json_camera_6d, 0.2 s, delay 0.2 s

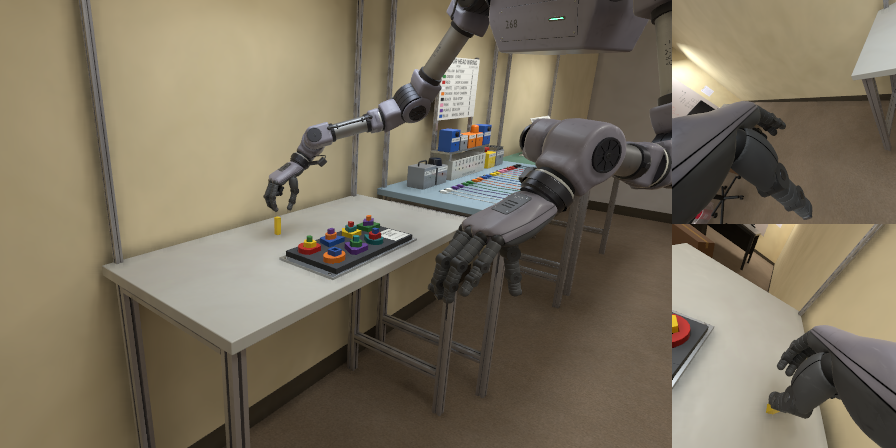R -165 -54 1423, -7 96 26, -85 7 -53, 33, tips 15 23 124, 23 71 125, 5 70 125, -11 40 66, -27 38 59. L 190 85 619, -12 97 23, 96 5 27, 96, tips 15 12 123, 26 -105 124, 5 -106 125, -16 -106 122, -40 -102 103. Base. Camera 1340, 2 -95 -31
{"right": {"position": [-0.165, -0.054, 1.423], "rotation": [0.527, 0.256, -0.810, -0.847, 0.075, -0.527], "gripper": 0.033, "thumb": [0.015, 0.023, 0.124], "index": [0.023, 0.071, 0.125], "middle": [0.005, 0.070, 0.125], "ring": [-0.011, 0.040, 0.066], "little": [-0.027, 0.038, 0.059]}, "left": {"position": [0.190, 0.085, 0.619], "rotation": [-0.251, -0.251, 0.935, 0.961, 0.054, 0.272], "gripper": 0.096, "thumb": [0.015, 0.012, 0.123], "index": [0.026, -0.105, 0.124], "middle": [0.005, -0.106, 0.125], "ring": [-0.016, -0.106, 0.122], "little": [-0.040, -0.102, 0.103]}, "base": [0.000, 0.000, 0.000]}

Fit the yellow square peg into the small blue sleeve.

{"right": {"position": [-0.187, -0.054, 1.458], "rotation": [0.435, 0.285, -0.854, -0.896, 0.047, -0.441], "gripper": 0.032, "thumb": [0.015, 0.023, 0.124], "index": [0.022, 0.071, 0.125], "middle": [0.005, 0.070, 0.125], "ring": [-0.011, 0.040, 0.066], "little": [-0.027, 0.038, 0.059]}, "left": {"position": [0.190, 0.085, 0.620], "rotation": [-0.251, -0.251, 0.935, 0.961, 0.054, 0.272], "gripper": 0.096, "thumb": [0.015, 0.012, 0.123], "index": [0.026, -0.105, 0.124], "middle": [0.005, -0.106, 0.125], "ring": [-0.016, -0.106, 0.122], "little": [-0.040, -0.102, 0.103]}, "base": [0.000, 0.000, 0.000]}
